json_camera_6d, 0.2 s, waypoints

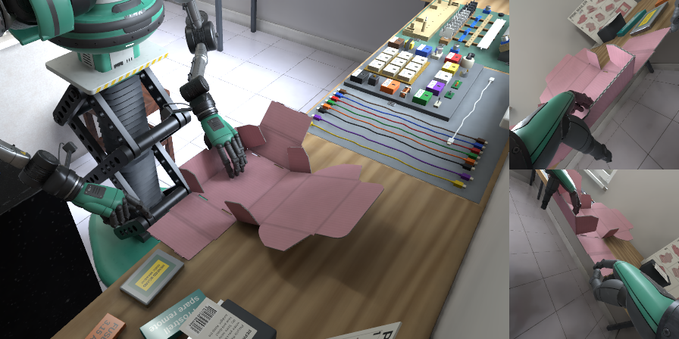R -314 124 1005, 14 74 66, 99 -9 -11, 0, tips 32 78 95, 29 110 121, 5 41 64, -10 37 59, -22 38 54. L -87 -11 1166, 16 83 53, -54 -37 75, 93, tips 15 7 125, 21 -100 125, 4 -101 125, -12 -101 121, -28 -100 105. Base. Camera 1535, 2 -74 -67
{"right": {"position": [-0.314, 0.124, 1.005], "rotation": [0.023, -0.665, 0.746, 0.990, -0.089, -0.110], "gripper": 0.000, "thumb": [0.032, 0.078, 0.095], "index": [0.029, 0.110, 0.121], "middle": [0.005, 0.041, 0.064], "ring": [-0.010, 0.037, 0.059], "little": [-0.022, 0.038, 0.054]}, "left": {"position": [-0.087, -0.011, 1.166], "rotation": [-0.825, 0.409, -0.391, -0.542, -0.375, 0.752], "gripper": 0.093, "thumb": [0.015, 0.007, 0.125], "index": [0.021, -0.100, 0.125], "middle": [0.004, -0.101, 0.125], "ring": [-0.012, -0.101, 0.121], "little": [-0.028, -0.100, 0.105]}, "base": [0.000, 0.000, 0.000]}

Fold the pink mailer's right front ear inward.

{"right": {"position": [-0.316, 0.140, 1.017], "rotation": [0.031, -0.667, 0.745, 0.982, -0.120, -0.148], "gripper": 0.000, "thumb": [0.032, 0.078, 0.094], "index": [0.029, 0.111, 0.121], "middle": [0.005, 0.041, 0.064], "ring": [-0.010, 0.037, 0.059], "little": [-0.022, 0.038, 0.054]}, "left": {"position": [-0.089, -0.004, 1.179], "rotation": [-0.825, 0.407, -0.391, -0.550, -0.423, 0.720], "gripper": 0.078, "thumb": [0.015, 0.007, 0.124], "index": [0.021, -0.100, 0.125], "middle": [0.005, -0.078, 0.126], "ring": [-0.012, -0.101, 0.122], "little": [-0.028, -0.100, 0.104]}, "base": [0.000, 0.000, 0.000]}
